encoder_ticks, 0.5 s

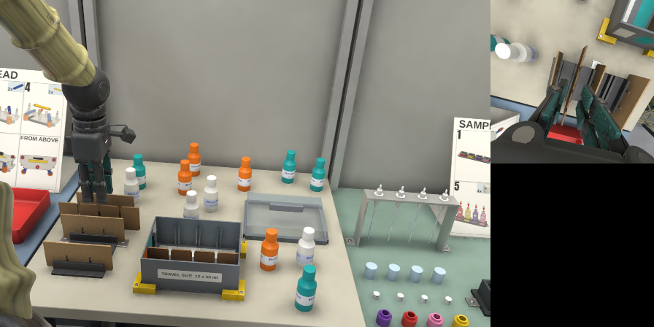R joints 139 -10 -23 110 37 -39 71, 692 -347 105, 1 -1 -100, -92 38 -1, 26. Torso joints 592. Camera -192 -316 639, 81 -34 -47, -35 -93 7
3633,1932,1787,3304,2465,1609,2853,26,592

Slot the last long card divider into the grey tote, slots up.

3597,1950,1802,3302,2476,1646,2843,26,592
